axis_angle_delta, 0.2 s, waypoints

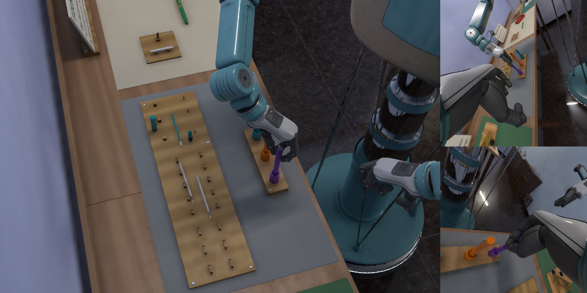R 409 -150 124, 1 5 -100, -28 96 4, 0, tips 11 41 122, 20 43 121, 3 63 129. L 421 99 206, 0 0 -100, 0 100 0, 29, tips 16 -17 107, 16 -77 108, 6 -44 75. Base. Camera 1018 160 1097, -45 -35 -82, -62 79 0

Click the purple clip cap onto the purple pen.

right position: 0.0 0.0 0.0; rotation: -0.78 0.56 0.27 0.1; thumb: 0.0 -0.1 0.0; index: 0.0 0.2 0.0; middle: 0.1 0.1 0.0
left gripper: 2.9; thumb: 0.0 0.1 0.0; index: 0.0 0.0 0.0; middle: 0.0 0.0 -0.1
base: 0.0 0.0 0.0
